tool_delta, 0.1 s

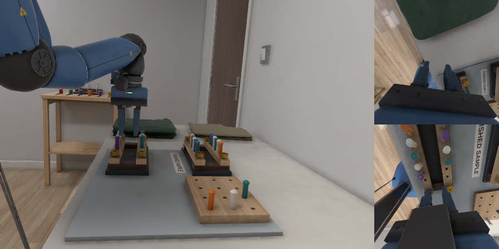R -152 164 740, 0 100 0, 99 0 15, 29. L -242 129 1071, 0 100 0, 93 0 -37, 38. Base. Camera 1067, 1 18 98, 100 -7 0

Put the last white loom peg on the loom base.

R450542500500500500500 L500500500500500500500 B500500500
